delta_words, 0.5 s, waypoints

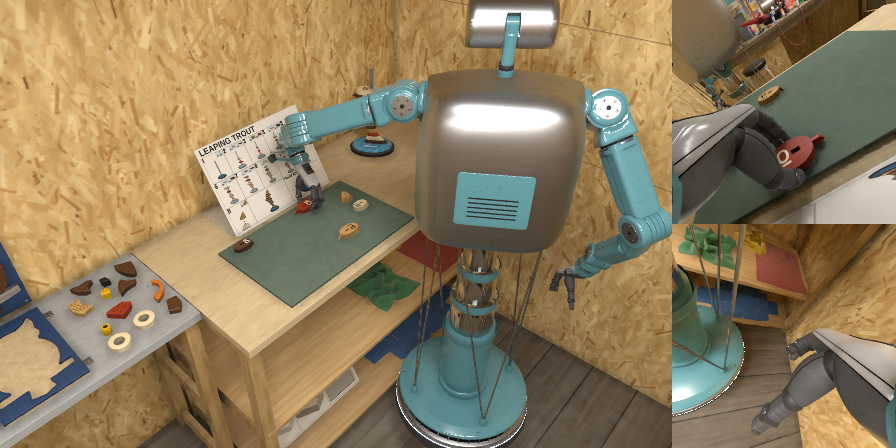R 669 1313 1286, -9 96 -26, -14 25 96, 96, tips 15 -12 123, 21 106 124, 4 106 125. L -149 1074 1526, -13 98 -15, -75 0 67, 44, tips 15 -15 124, 21 -75 126, 4 -74 125. Base. Camera 1950, -3 61 79, 100 5 0

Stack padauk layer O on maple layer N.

R right 0t500500500 L up 2 tipaway 0 close 17t500493499i500506499m500502499 B500500500
